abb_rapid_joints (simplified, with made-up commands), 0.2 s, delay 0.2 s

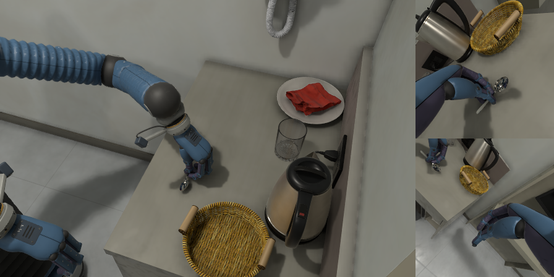R joints 103 32 -87 123 -117 83 -104, 610 33 902, -5 -1 -100, 96 29 -5, 20, tips 15 24 144, 23 59 142, 6 59 142, -11 60 137. L joints 39 50 -18 115 47 -93 30, 692 405 780, -11 0 -99, -99 1 11, 2, tips 15 -32 144, 23 -49 142, 6 -50 141, -11 -45 138. Torso joints 234. Camera 1013 -76 1613, -31 56 -77, 88 48 -1
T_ROB_R: MoveAbsJ [102.9,31.7,-87.5,123.0,-117.4,82.8,-103.8], v10, fine, tool0;
T_ROB_R: g_MoveTo 20.4;
T_ROB_R: Set_thumb [14.7,23.7,144.5];
T_ROB_R: Set_index [23.2,59.0,142.1];
T_ROB_R: Set_middle [6.2,59.2,142.2];
T_ROB_R: Set_ring [-10.5,59.8,137.3];
T_ROB_L: MoveAbsJ [39.2,49.8,-18.0,115.0,46.7,-93.2,30.0], v10, fine, tool0;
T_ROB_L: g_MoveTo 2.0;
T_ROB_L: Set_thumb [15.3,-32.2,144.3];
T_ROB_L: Set_index [23.0,-48.9,141.7];
T_ROB_L: Set_middle [6.1,-49.6,141.5];
T_ROB_L: Set_ring [-10.6,-45.3,137.6];
Set_torso [233.6];

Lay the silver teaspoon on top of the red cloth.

T_ROB_R: g_MoveTo 20.6;
T_ROB_R: Set_thumb [14.8,23.5,144.7];
T_ROB_R: Set_index [23.2,59.2,142.1];
T_ROB_R: Set_middle [6.2,59.2,142.4];
T_ROB_R: Set_ring [-10.5,60.0,137.4];
T_ROB_L: MoveAbsJ [41.4,50.3,-17.3,115.2,48.6,-95.5,29.8], v100, fine, tool0;
T_ROB_L: g_MoveTo 0.0;
T_ROB_L: Set_thumb [16.0,-39.5,144.0];
T_ROB_L: Set_index [22.1,-45.6,140.6];
T_ROB_L: Set_middle [6.0,-48.1,140.8];
T_ROB_L: Set_ring [-10.5,-44.2,137.3];
